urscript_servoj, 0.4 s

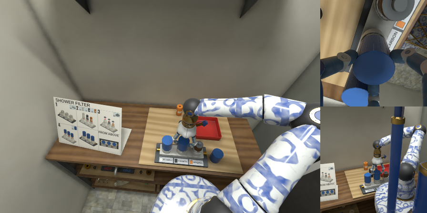R joints 54 55 85 130 -65 65 -102, 393 63 170, 0 1 -100, -99 16 0, 51, tips 0 -33 146, 29 17 146, -29 17 147. Torso joints 556. Base. Head 5 47. Camera 20 157 820, 68 5 -73, 8 -100 0
servoj([0.9457, 0.9673, 1.4783, 2.2695, -1.1292, 1.1289, -1.7879])
rq_move(164)
set_thumb([0.000, -0.033, 0.146])
set_index([0.029, 0.017, 0.146])
set_middle([-0.029, 0.017, 0.147])
set_torso([0.556])
set_base([0.000, 0.000, 0.0000])
set_head([0.0786, 0.8217])

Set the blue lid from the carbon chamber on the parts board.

servoj([0.9669, 0.9468, 1.5261, 2.2505, -1.0777, 1.1591, -1.8138])
rq_move(191)
set_thumb([0.000, -0.018, 0.142])
set_index([0.011, 0.006, 0.139])
set_middle([-0.010, 0.006, 0.140])
